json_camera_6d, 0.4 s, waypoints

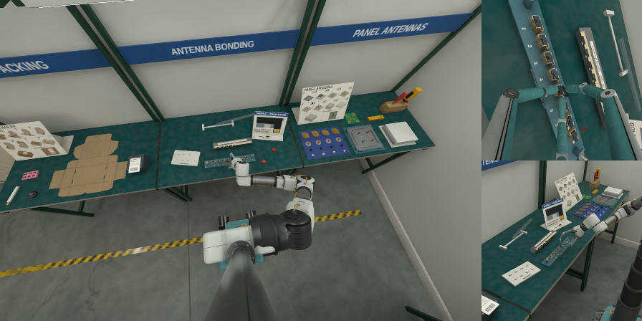R -66 -9 1217, -26 -20 95, 63 -78 1, 15, tips 0 -14 199, 12 7 200, -12 7 199. Base. Camera 1160, 0 -41 -91
{"arm": {"position": [-0.066, -0.009, 1.217], "rotation": [-0.737, -0.594, -0.324, 0.625, -0.781, 0.009], "gripper": 0.015, "thumb": [0.000, -0.014, 0.199], "index": [0.012, 0.007, 0.200], "middle": [-0.012, 0.007, 0.199]}, "base": [0.000, 0.000, 0.000]}

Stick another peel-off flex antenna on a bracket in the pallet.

{"arm": {"position": [-0.065, -0.006, 1.228], "rotation": [-0.722, -0.618, -0.312, 0.650, -0.760, 0.000], "gripper": 0.015, "thumb": [0.000, -0.014, 0.199], "index": [0.011, 0.007, 0.200], "middle": [-0.012, 0.007, 0.199]}, "base": [0.000, 0.000, 0.000]}
